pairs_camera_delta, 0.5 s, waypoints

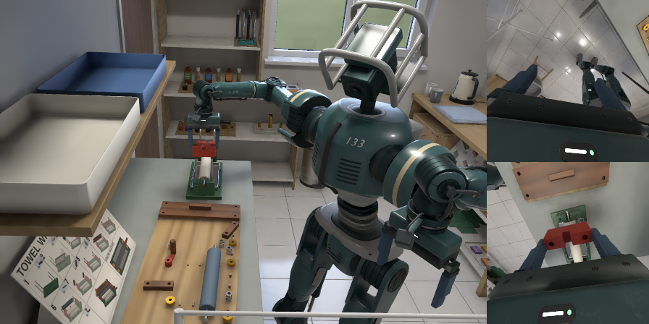R -146 -63 1505, -4 89 46, -100 -2 -4, 84. L 300 210 737, -4 88 47, -53 -42 74, 110. Base. Camera 887, 4 -88 -47

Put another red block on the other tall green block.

R: position x=-2 y=+50 z=+25 rotation rx=+0.0 ry=-0.1 rz=+0.1 grip=-10 | L: position x=+0 y=+1 z=+1
